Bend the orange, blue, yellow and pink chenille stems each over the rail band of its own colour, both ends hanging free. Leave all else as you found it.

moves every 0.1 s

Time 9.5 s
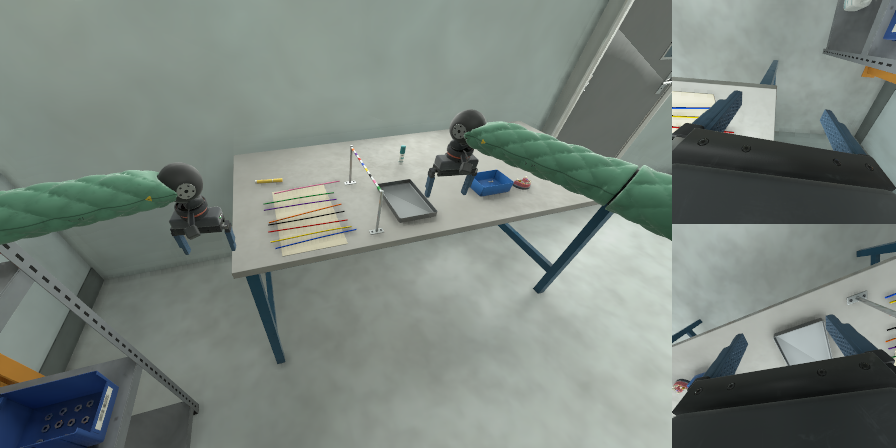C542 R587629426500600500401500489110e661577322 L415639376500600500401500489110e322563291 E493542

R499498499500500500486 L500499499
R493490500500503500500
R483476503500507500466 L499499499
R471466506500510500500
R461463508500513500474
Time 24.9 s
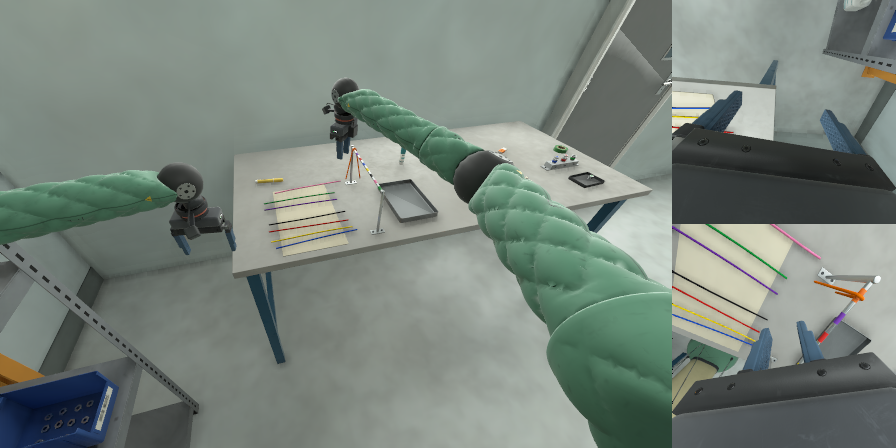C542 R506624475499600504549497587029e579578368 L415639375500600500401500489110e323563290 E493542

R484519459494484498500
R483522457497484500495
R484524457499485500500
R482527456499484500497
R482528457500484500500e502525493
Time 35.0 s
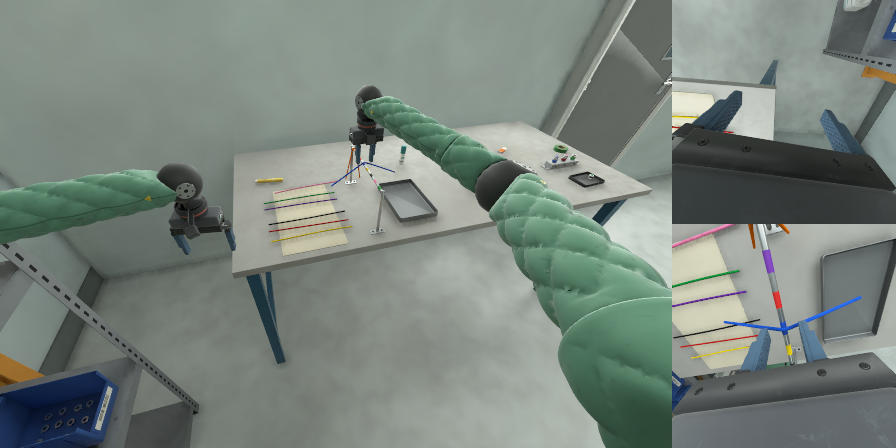C542 R526629475500600499596500527037e590582365 L415639375500600500401500489110e323563290 E493542

R501523499501501501487
R502520499
R501517498
R501510498500500500500
R501503499
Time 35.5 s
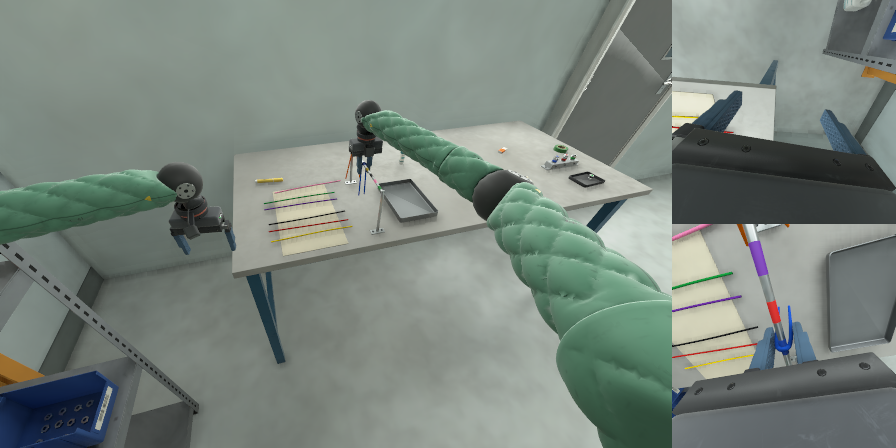C542 R526640475500600500597500526025e590587364 L415639375500600500401500489110e323563290 E493542

R501499499
hold
hold
hold
R501498499500500500523
hold
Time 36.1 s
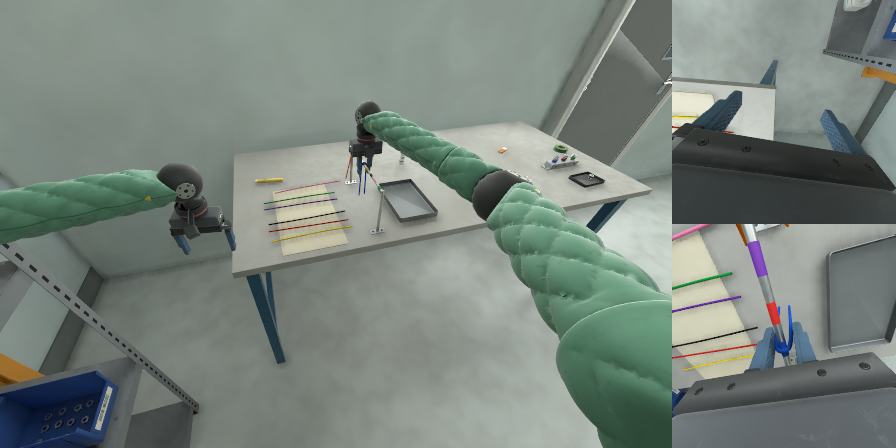C542 R527640475500600500597500526030e590587364 L415639375500600500401500489110e323563290 E493542

hold
hold
hold
hold
R501485498500493500500
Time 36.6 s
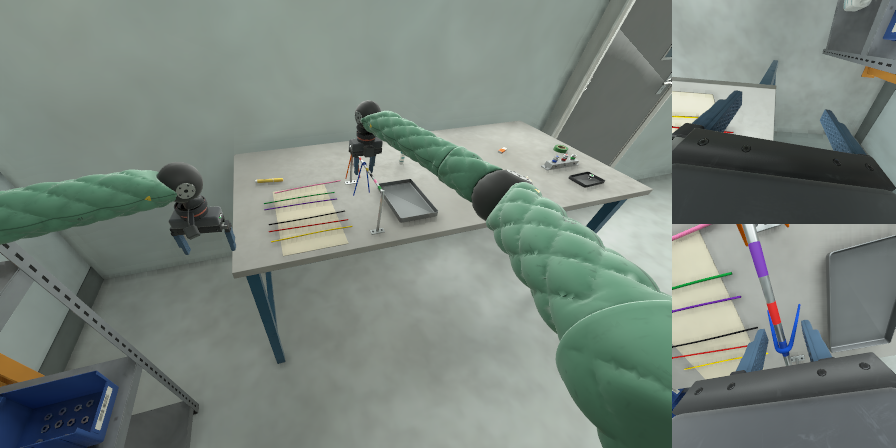C542 R526640475500600500597500526048e590587364 L415639375500600500401500489110e323563290 E493542

R501471498500486500500
R500462498500483500500e487485506
R498463495500482500500
R492467491500481500500
R488475487500481500500
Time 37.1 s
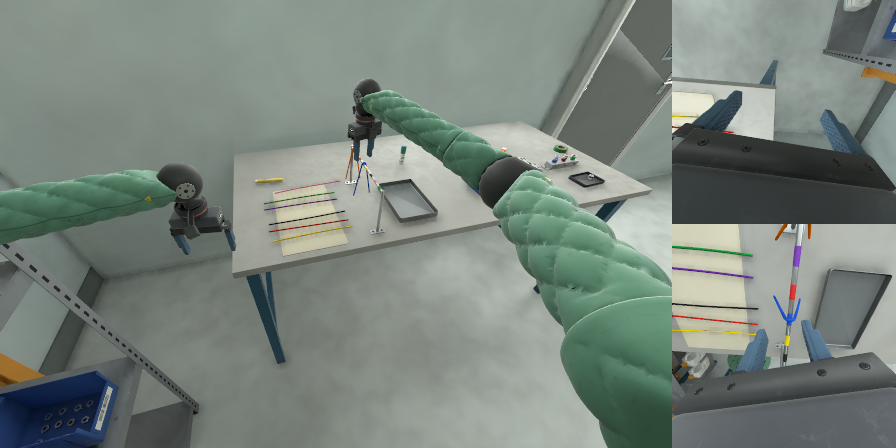C542 R524622473501600500582499557048e592580365 L415639375500600500401500489110e323563290 E493542

R485485483500481500500
R482492479500481501495
R479502476499481501500
R477508475499481500493
R474514473500481500500
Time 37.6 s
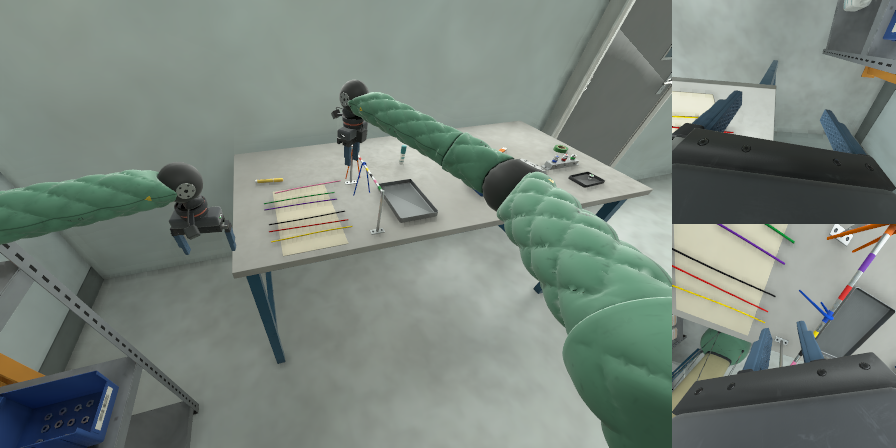C542 R512622461500600500557500582036e594580364 L415639375500600500401500489110e323563290 E493542

R472519471500481500494
R472525470500481500500
R471528470500481501494
R471531469499481501500
R472532470499482500500
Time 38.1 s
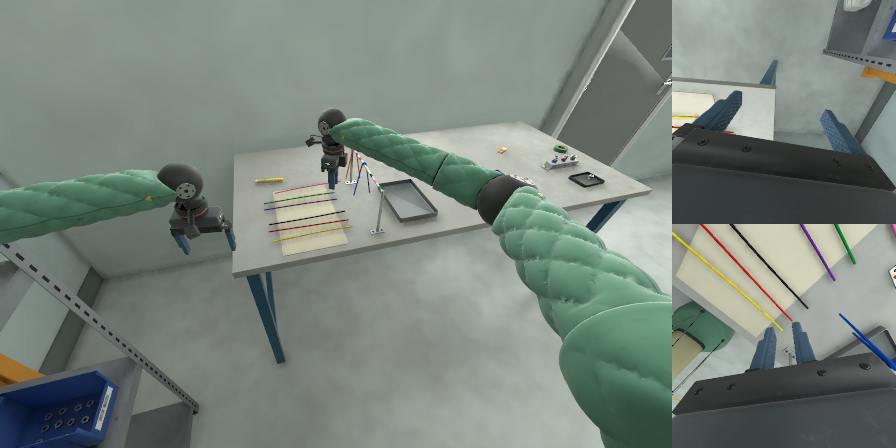C542 R496637446500600500524500597024e593589363 L415639375500600500401500489110e323563291 E493542

R472533471500482500500
R473534471500481500500e481523497
R474533473500481501500
R476533475500481501500
R480530478500481500500
